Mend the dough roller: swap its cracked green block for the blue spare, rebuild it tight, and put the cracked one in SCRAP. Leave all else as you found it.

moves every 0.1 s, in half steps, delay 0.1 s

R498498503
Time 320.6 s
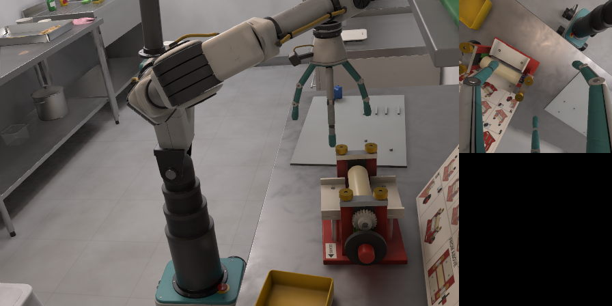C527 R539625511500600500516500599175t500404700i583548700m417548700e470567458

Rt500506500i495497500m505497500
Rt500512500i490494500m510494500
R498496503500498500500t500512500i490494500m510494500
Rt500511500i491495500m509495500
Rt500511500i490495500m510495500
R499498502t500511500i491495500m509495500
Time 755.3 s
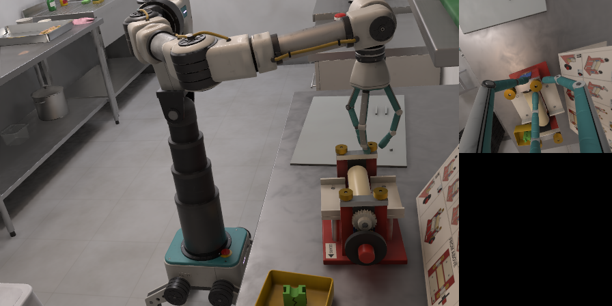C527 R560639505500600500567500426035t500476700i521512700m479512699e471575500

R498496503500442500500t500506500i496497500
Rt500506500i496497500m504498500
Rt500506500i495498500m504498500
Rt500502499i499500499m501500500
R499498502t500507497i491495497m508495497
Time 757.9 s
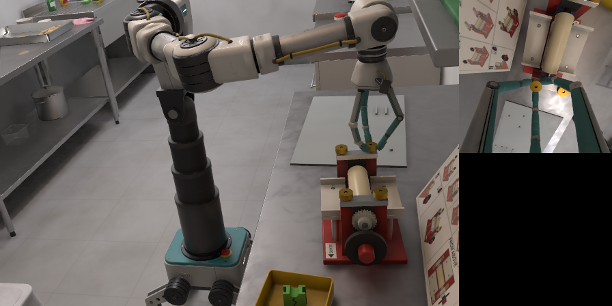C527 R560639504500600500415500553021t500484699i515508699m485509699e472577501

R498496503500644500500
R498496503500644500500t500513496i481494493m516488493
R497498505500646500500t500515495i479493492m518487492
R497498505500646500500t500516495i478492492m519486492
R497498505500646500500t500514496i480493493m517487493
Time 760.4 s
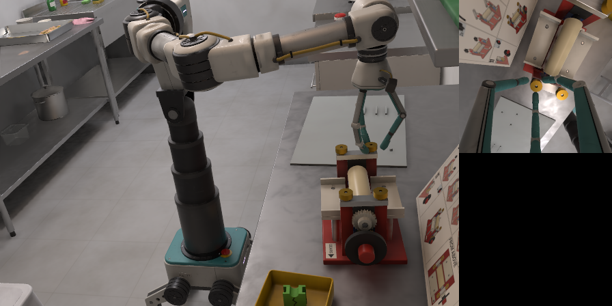C527 R561639505500600500402500520035t500477700i521512700m479512700e472576501

R497496505500356500500
R498496503500356500500
R498496503500356500500
R498498503500356500500e498494499
R498498503500356500500
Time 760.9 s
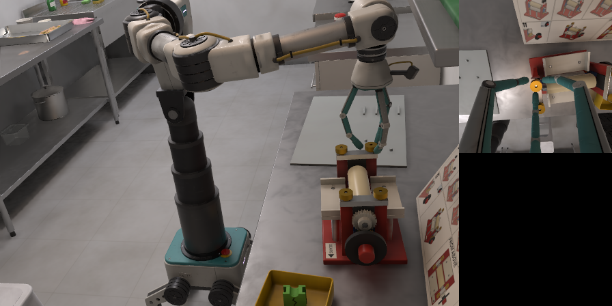C527 R560639505500600499442499419035t500477700i521512700m479512700e472576501

R496496502502356501500
R496496502502356501500
R496496502502356501500
R496498502500356500500
R496496502500356500500
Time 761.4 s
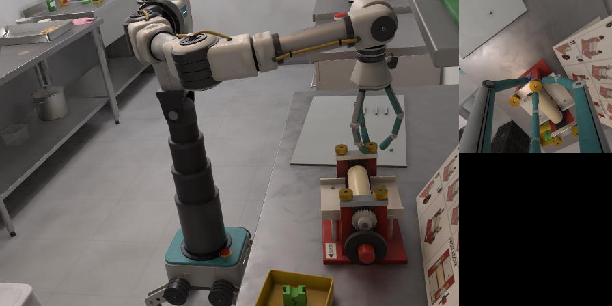C527 R560639505500600500541500409035t500477700i521512700m479512700e471576500

R496498502500378500500t500505500i495498500m504497500
R496498502500420500500
Rt500505500i495498500m504497500
R499496502t500505500i500499500m505498500
R498496503500496500500t500505500m505498500
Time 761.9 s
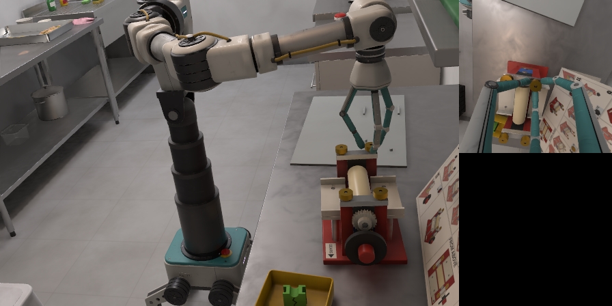C527 R560639505500600500588500453025t500482700i517510700m483509700e471576500

Rt500503498i495496498m505498498
Rt500509496i486493495m511493495
Rt500512496i483491494m515491494
R499496502500508500500i484493495
R499496502500548500500
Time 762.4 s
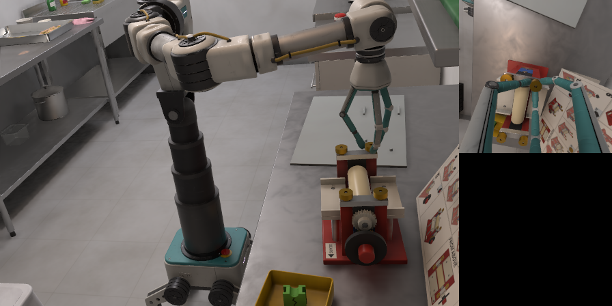C527 R560639505500600500589500454022t500484699i515508699m485508699e471576500

R501496503500592500500
R499496504500626500500t500511496m515491494
R499496504498638499500e502498501
R499496504498642499500t500512496i483494495m516490494
R501496503498644499500
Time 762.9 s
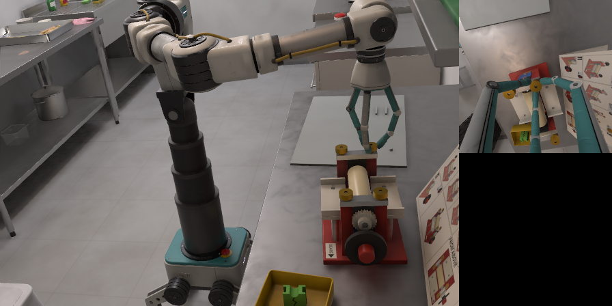C527 R560639505500600500546500411021t500484699i515508699m485509699e471576500

R501496503500644500500
R501496503500646500500
R501496503500644500500t500510497i485494495m515491494
R501496503498644499500
R499496502498644499500e500500500
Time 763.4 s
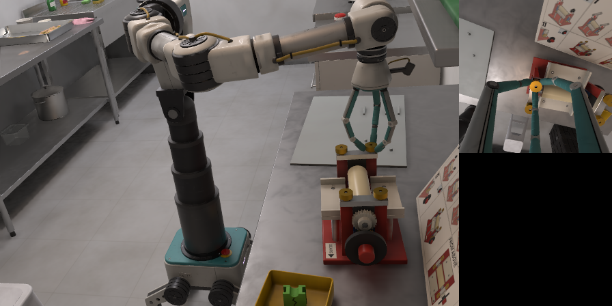C527 R560639505500600500438500421022t500484699i515509699m484509699e472577501

R499496502498646499500
R499496502500646500500
R499496502500644500500
R499496502500644500500
R499496502498644499500e500500500
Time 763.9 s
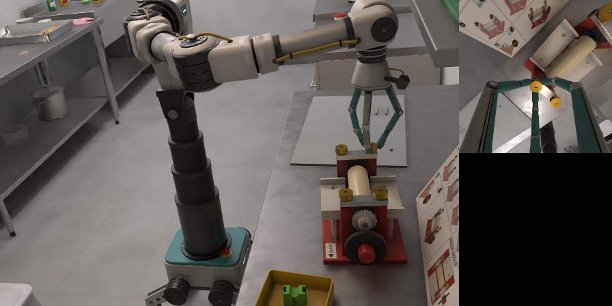C527 R560639504500600500400500504022t500484699i515509699m484509699e472577501

R498496503498644499500
R498496503498644499500t500510497i483493494m517489493
R498496503500644500500t500512496i481492493m519488492
R498496503500646500500t500513495i479491492m521487491
R498496503500646500500t500514495i478491491m521486491
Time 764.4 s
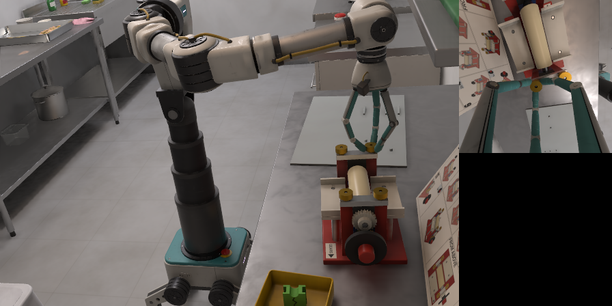C527 R560639504500600500462500593021t500485699i515509699m485509699e472577501

R498496503498646499500e500500500
R498496503498644499500
R499496504498644499500
R499496504500644500500
R501496503500638500500t500511496i483494494m516490493
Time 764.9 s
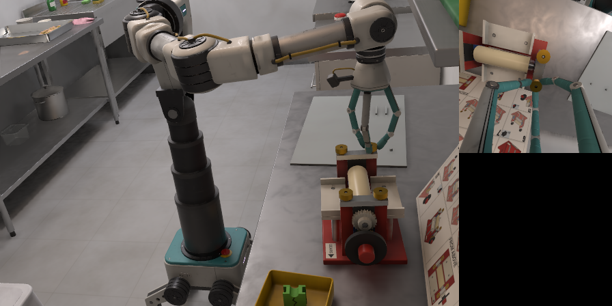C527 R560639504500600500553500585021t500484699i515509699m485508699e471577500

R499496502500600500500t500504499i494498498m506497498
R499496502498550499500t500499500i501500500m500501500
R499496502498478499500i501501500m499501500
R499496502500418500500t500499500i501502500m498501500e500496500
R500496500500378500500t500499500i501502500m498501500
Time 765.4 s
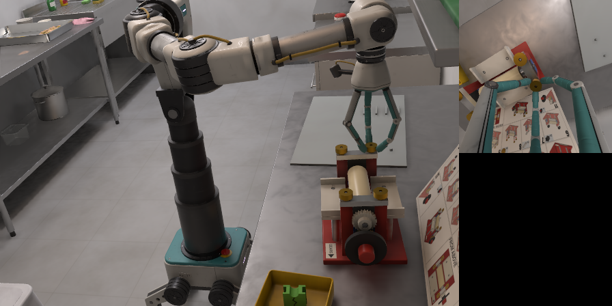C527 R560639504500600500588500547025t500482699i517509699m483509699e471577501

R500498500500360500500t500497500i503502500m496502500
R501498503500356500500
R499496504500356500500m498501500
R499496504500356500500t500499500
R501496503500356500500t500498500
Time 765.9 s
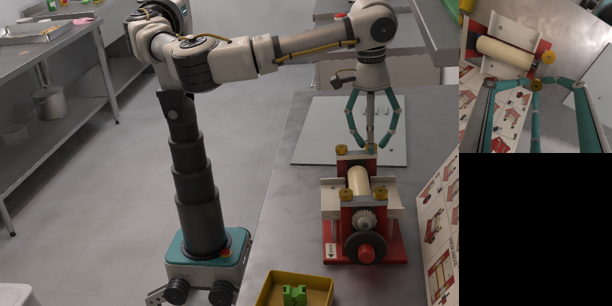C527 R560639504500600500519500598033t500479699i520512699m479511699e472577501

R501498503500356500500
R499498504500356500500
R499496504500356500500e502496501
R498496506500356500500
R499496504500354500500
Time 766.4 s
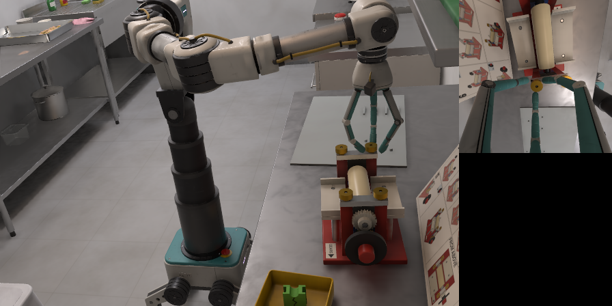C527 R561639504500600500425500566034t500477699i520512699m479511699e472577501

R497498505500354500500
R498498503500356500500
R497496505500356500500
R497496505500356500500
R497496505500356500500
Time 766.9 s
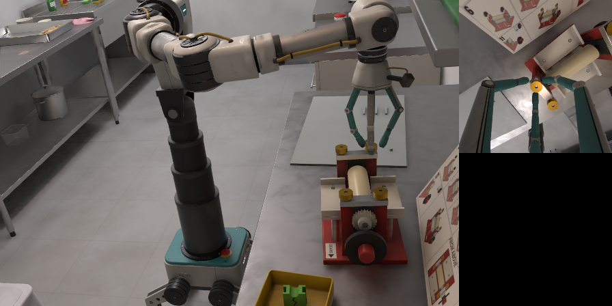C527 R561639505500600500405500468034t500477699i520512699m479511699e472576501

R498496503500356500500
R496496502500356500500
R496496502500356500500e498498499
R495496504500356500500
R496496502500356500500
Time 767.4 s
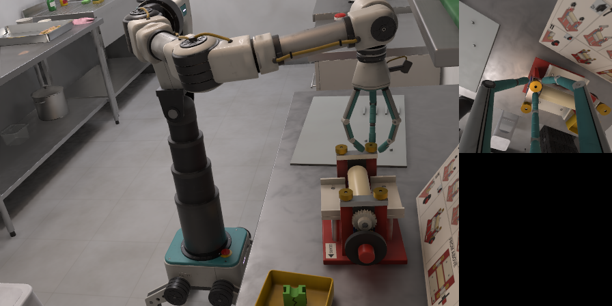C527 R560639505500600500480500402034t500477699i520512699m479511699e472576501

R496496502500356500500
R496498502500354500500
R496498502500362500500t500502500i498498500m502499500
R496498502500400500500t500504500i496497500m504498500
R499496502500442500500m504498500
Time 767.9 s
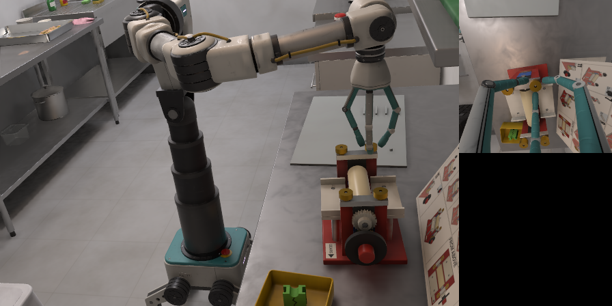C527 R560639505501600500574499433033t500477699i520512699m480511699e471576500

R499496502t500504500i496498500m504498500
Rt500504500i499500500m504498500
Rt500504500m504498500
Rt500503499i494496498m505497498
R498498503t500508497i486491495m512493495
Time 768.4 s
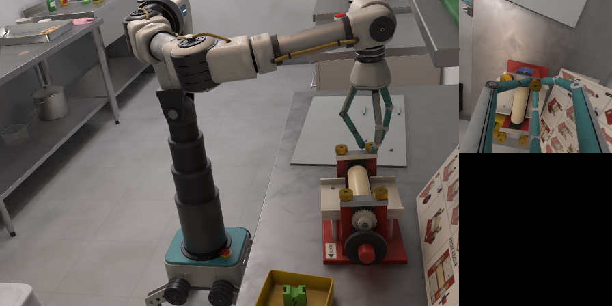C527 R560639505500600500589500454024t500482700i517510700m484509700e471576500

Rt500510496i484490494m515491494
R498496503499526502500t500511496
R498496503499570502500e503498502
R499496504500610500500i484491494
R498496506500634500500m514490494
R498496506500642500500t500511497i483491494
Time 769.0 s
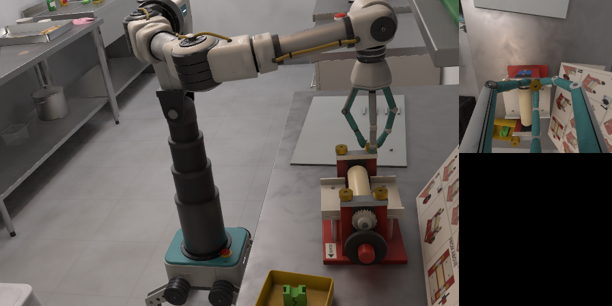C527 R560639505500600500563500422022t500483698i515509699m486509699e471576500

R499496504500644500500m515489494
R499496504498644499500t500513496i481489493m517488493e500496500
R501496506498644499500t500514495i479488491m519486491
R501496506498644499500
R502496504500644500500m519486492
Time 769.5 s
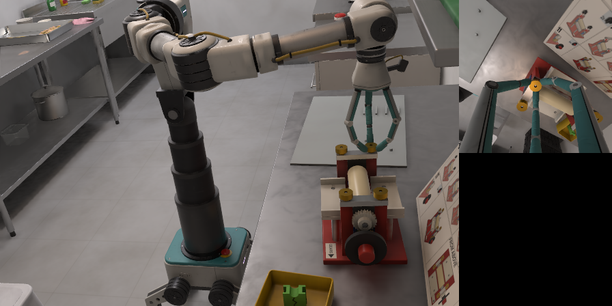C527 R560639505500600500465500406021t500484698i515509699m486509699e472576501

R502496504500644500500i480487492
R501496503500644500500
R501496503498644499500
R501496503498646499500
R501496503498646499500
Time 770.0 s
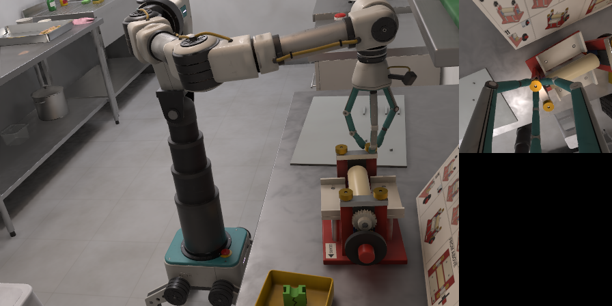C527 R560639505499600500404499473021t500484698i515509699m486509699e472576501

R502496501498646499500
R502496501498644499500e502496501
R502496501498644499500
R500496500499644497500
R500498500499644497500t500513496i479487491m518484492
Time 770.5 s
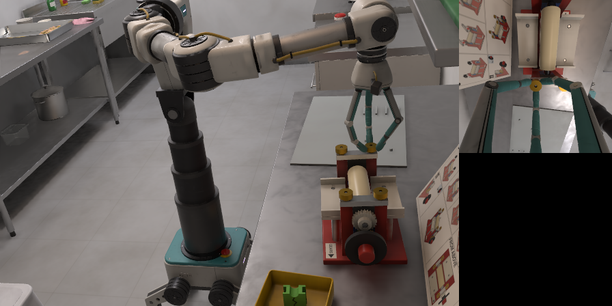C527 R560639505499600500428500570021t500484698i515509699m486510699e472576501

R500498500498644499500
R499496502500646500500
R499496502500646500500
R497498501500646500500
R497498501498644499500i478489491m516485492
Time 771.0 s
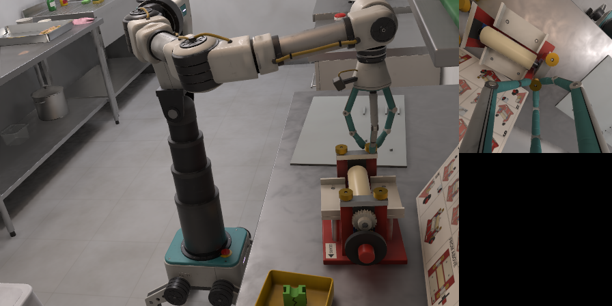C527 R560639505500600500534500594021t500483699i516508699m487509699e472577501

R497498501498644499500e498500499
R497496501500620500500t500507498i489494497m509493497
R497496501500580500500t500501500i501500500m501500500
R497496501500514500500t500499500i501500500m500501500
R496498502500446500500t500498500i501501500m499500500
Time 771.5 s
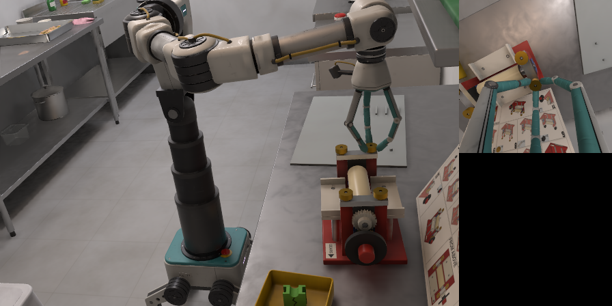C527 R560639504500600500593500538024t500482699i517509700m486510699e471577500

R498498503500396500500t500498500i501501500m498500500
R499498502500372500500t500497500i502500500m498501500
R499496502500364500500t500498500i502501500m497502500
R501496503500360500500i502501500m496502500
R499496504500360500500t500499500i501501500
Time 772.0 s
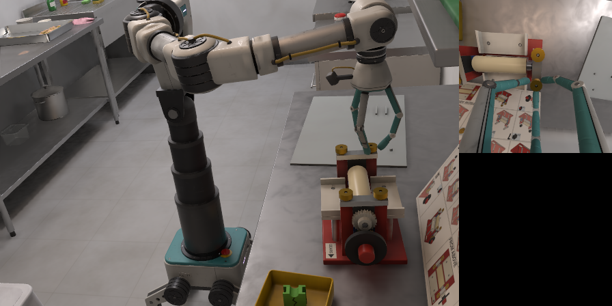C527 R560639504500600500551500586030t500478699i519510700m483511700e471577500

R499498504500360500500t500498501i501501500
R499498504500360500500e502498501
R499498504500360500500t500499500
R499496504500360500500
R499496504500360500500
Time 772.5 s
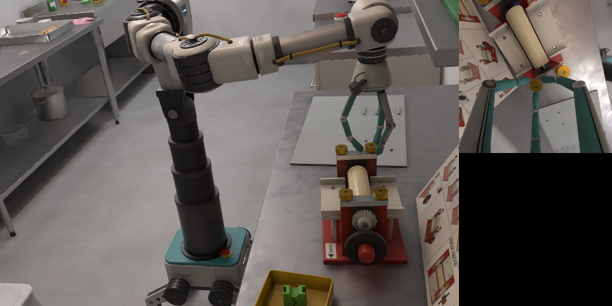C527 R560640504500600500453500588035t500476700i521511700m480512700e472577501

R499496504500360500500
R499496504501360498500
R499496504501360498500
R497496505500360500500
R497498505500360500500e500498500
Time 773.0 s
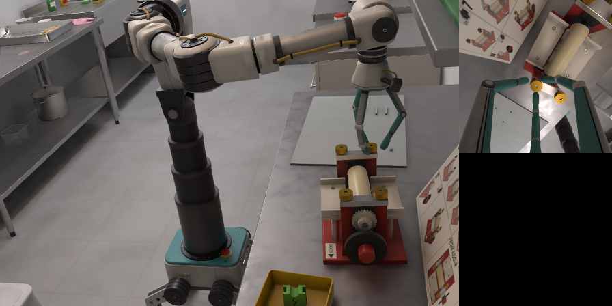C527 R561639505500600500400500507035t500476699i521511700m480512700e472577501

R497498505500360500500
R498496503500360500500
R496496502500360500500
R495498504500360500500
R495498504500360500500
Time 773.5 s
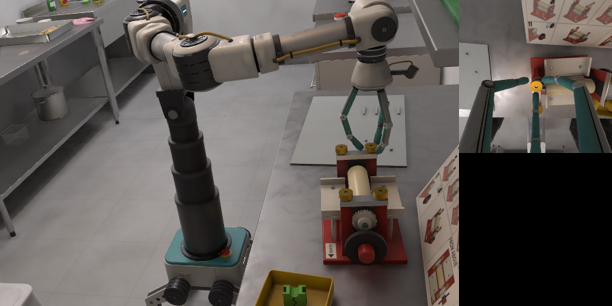C527 R560639505500600500450500414035t500476699i521511700m480512700e472576501

R496498502500360500500
R496496502500360500500e498494499
R496496502500382500500t500504500i495498500m504497500
R498496503500424500500
R498496503500462500500t500504500i495497500m504497500
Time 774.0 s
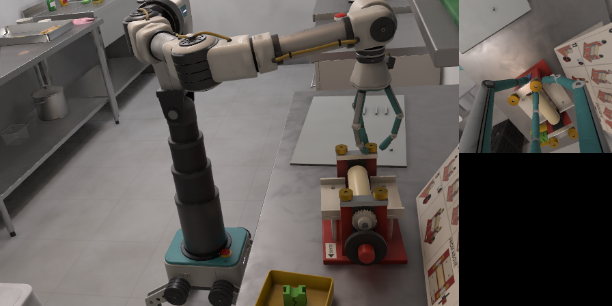C527 R560639505500600500535500406033t500477699i520511700m481512700e471576500

Rt500504501i495497500m504497500
Rt500504501i499499500m501500500
Rt500505500i500500499
Rt500504498i492495497m507496497
Rt500510496i483490494m516491494
R499498502500508500500t500515494i476486491m523486491
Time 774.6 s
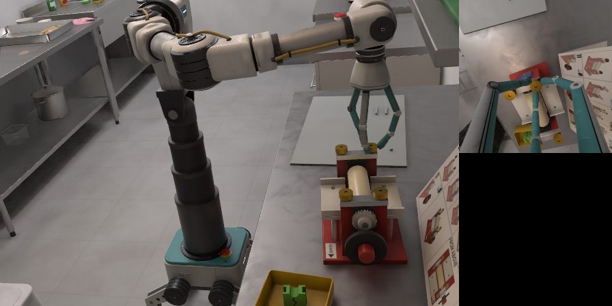C527 R560639505500600500550500414024t500484700i517510700m483510700e471575500

R498496503500546500500t500516494m523487491
R498496503500590500500i477489491
R499496504500624500500i476490491m522486491
R501496503500636500500
R501496503500640500500i476490491m521486491
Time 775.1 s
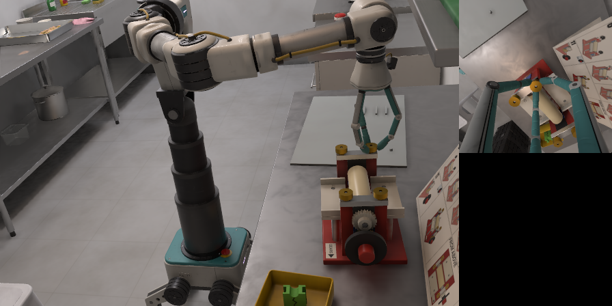C527 R560640505500600500512500401021t500485699i515508700m485510699e471576500

R501496503498642499500
R498496503498642499500
R498496503498642499500
R498496503500642500500e502496501
R499496502500644500500
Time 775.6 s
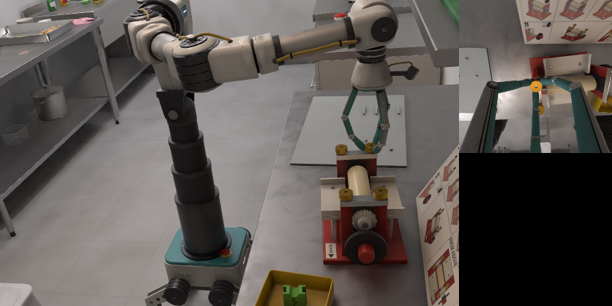C527 R560640505500600500422500437021t500485699i515509700m484509699e472577501

R498496503500644500500
R498498503498642499500t500514495i476491491
R498496503498642499500
R499496504500642500500
R499496504500642500500
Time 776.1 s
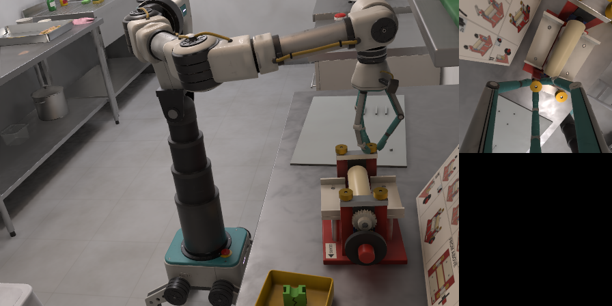C527 R560640504500600500406500535021t500485699i515509700m484509699e472576501

R499496504500642500500
R499496504498642499500
R499496504498642499500
R499498504498642499500
R499498504498642499500e498496499
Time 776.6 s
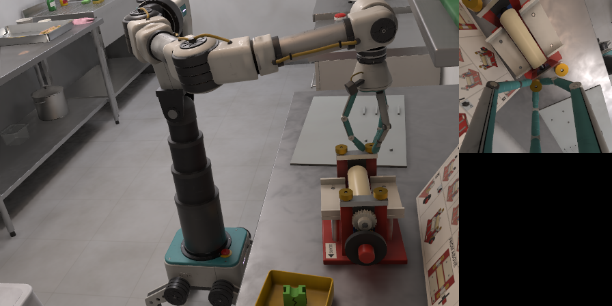C527 R560640504500600500492500600021t500485699i515509700m484509699e472577501

R499498504498642499500
R501496503498644499500i475492491m522487491
R501496503501644498500
R501496503501636498500
R499498502500596500500
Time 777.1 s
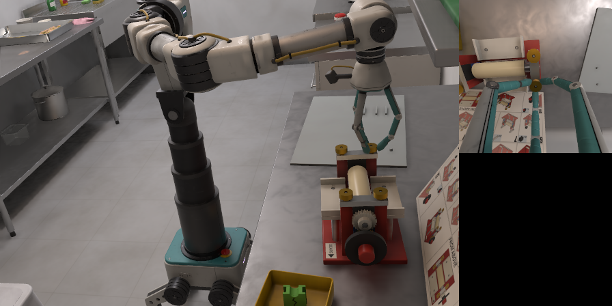C527 R560640505500600500575500566021t500484699i515509700m484509699e471577500

R499498502500552500500
hold
Rt500516495m519484492
hold
hold
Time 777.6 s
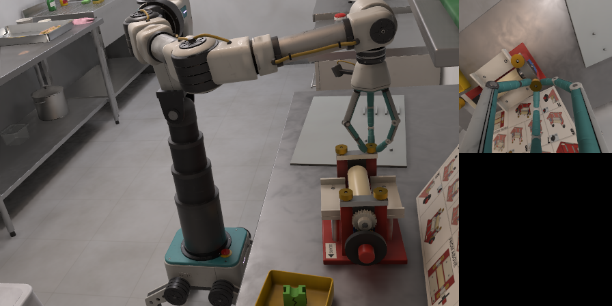C527 R560640504500600500595500530021t500484699i514510700m487510699e471577500

Rt500508497i488495496m509492496
R498494503t500501500i499500500m501500500
R498482503t500499500i501500500m499500500
R495466504498498499500t500499500i501501500m499501500
R483452501498478499500t500498500i501501500m499500500
R465444498500454500500t500497500i502501500m498501500
R438438492500430500500t500491500i508503500m492503500
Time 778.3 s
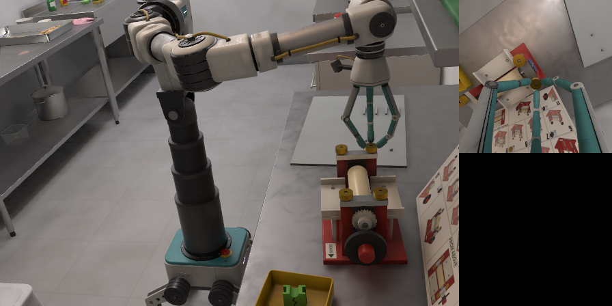C527 R559636504500600500594500533025t500482699i516511700m485512699e471576500

R414434488500414500500t500486500i512505499m487505500
R395432485500406500500t500483500i515507499m485507500
R383434485499404502500t500486500i512507500m487506500
R380438485501402503500
R380442485501400503500i503502500
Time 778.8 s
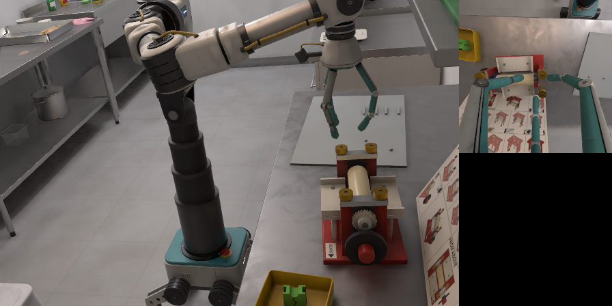C527 R540622501501600500555500584066t500460699i534520700m466520699e451572494

R385452486501400503500e402496485
R393460487502404501500i501500500
R417476491500416500500
R441490494499430502500
R468498498499454502500
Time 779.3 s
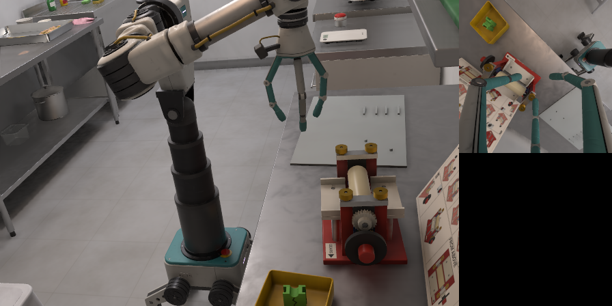C527 R519614498501600500495500600070t500459699i536521700m465520699e436572491

hold
hold
R498498503
hold
hold
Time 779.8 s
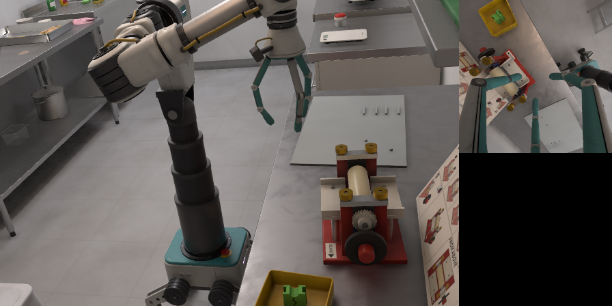C527 R515614497500600500475500597070t500459699i536521700m465520699e432573491

hold
hold
hold
hold
hold
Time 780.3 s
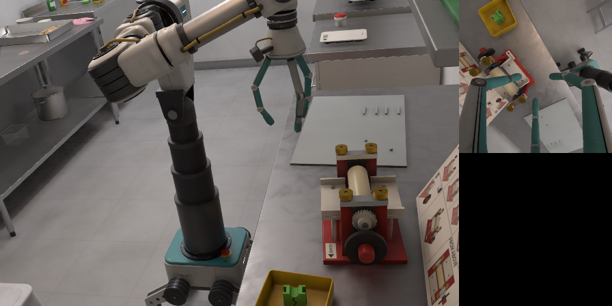C527 R515614497500600500475500597070t500459699i536521700m465520699e432573491

hold
hold
hold
hold
hold
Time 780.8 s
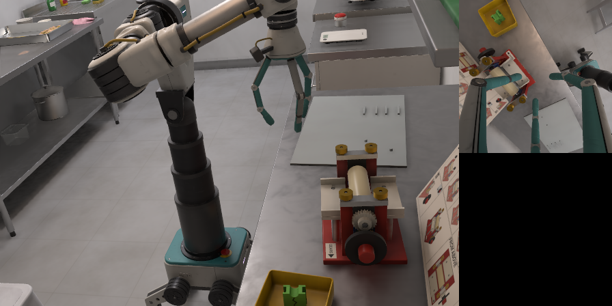C527 R515614497500600500475500597070t500459699i536521700m465520699e432573491

done
